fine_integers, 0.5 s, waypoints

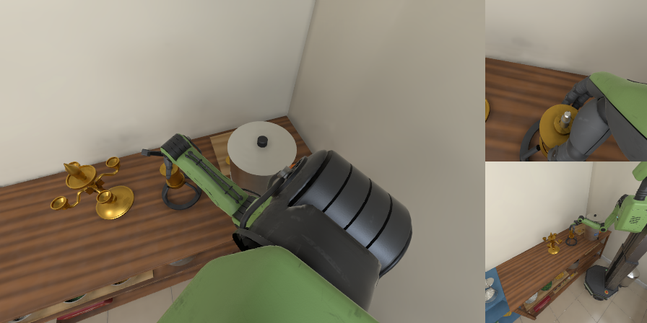R 566 -197 203, 12 38 -92, 71 -68 -19, 63, tips 15 7 125, 24 85 126, 6 85 125, -10 41 58. Base. Camera 95 -56 846, 35 -44 -83, -78 -63 0
56622,-19697,20313,-25995,-10584,-3643,6301,1494,705,12475,2440,8495,12582,623,8517,12518,-1001,4123,5764,0,0,0

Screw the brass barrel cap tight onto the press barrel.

56809,-19420,20272,-24369,-16169,185,7309,1485,244,12472,2463,8948,12579,621,8928,12517,-999,4125,5880,-2,0,-1
